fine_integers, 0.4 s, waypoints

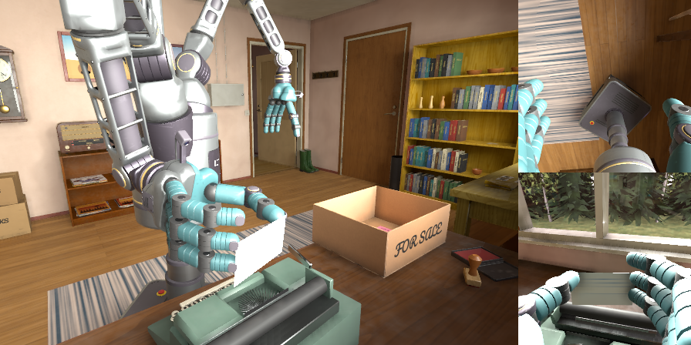R 410 -694 294, 84 -53 -14, -53 -85 0, 89, tips 0 -60 231, 37 49 234, 0 58 234, -37 57 234. L 423 428 332, 0 0 -100, 58 -82 0, 202, tips 0 120 232, 37 -117 234, 0 -117 234, -37 -117 234. Camera 480 -1142 495, -12 96 -24, 99 11 -2
40968,-69414,29385,20444,-5875,17796,8904,0,-5963,23149,3685,4894,23376,0,5771,23434,-3685,5707,23440,42347,42764,33241,29909,9514,16,20170,0,11954,23181,3685,-11688,23449,0,-11688,23449,-3685,-11688,23449

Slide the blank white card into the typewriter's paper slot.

39521,-71650,26049,17992,-6855,18096,7413,0,-4959,23000,3685,4970,23356,0,5161,23370,-3685,5100,23370,42274,42752,33260,29920,9526,18,20170,0,11957,23179,3685,-11691,23447,0,-11691,23447,-3685,-11691,23447
